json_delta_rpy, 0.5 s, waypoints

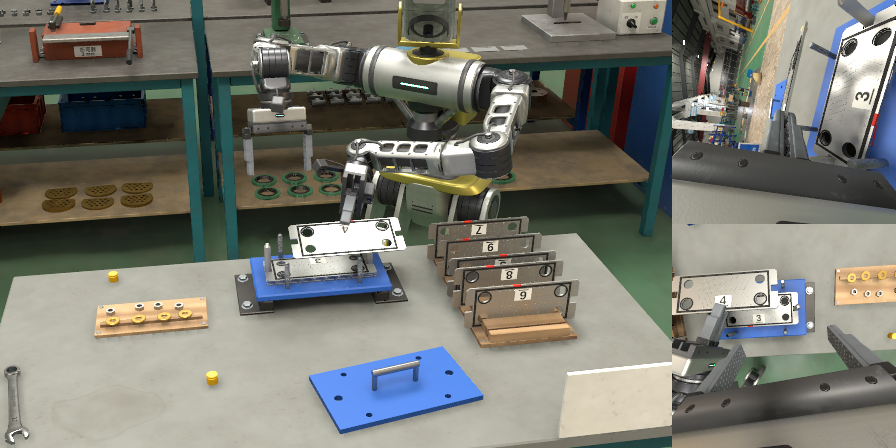R 608 -74 265, 22 17 -96, 74 -67 5, 110. L 569 59 156, 90 29 -32, -27 -22 -94, 3. Base. Camera 2046 847 1002, -78 -43 -45, -48 88 1

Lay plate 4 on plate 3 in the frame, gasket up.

{"right": {"position": {"x": -0.2, "y": 0.0, "z": 0.1}}, "left": {"position": {"x": -0.9, "y": -65.0, "z": -16.6}, "rotation": {"roll": 6.9, "pitch": -8.5, "yaw": -0.8}, "grip": 0.00}, "base": {"forward": -0.2, "left": 0.0, "turn_left": 0.0}}
